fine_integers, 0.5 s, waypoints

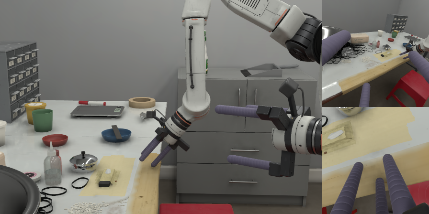R 514 -460 32, 56 -32 -77, -10 -94 32, 43. L 573 108 298, 42 -90 -7, -84 -42 34, 116. Camera 1077 820 544, -42 -88 -24, -90 43 0
51433,-46025,3243,26706,12,8443,4327,57343,10761,29807,16620,-6889,12363,11600

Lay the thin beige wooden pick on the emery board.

48451,-51741,3052,25706,-4100,7436,4350,57359,10712,29801,16626,-6898,12368,11600
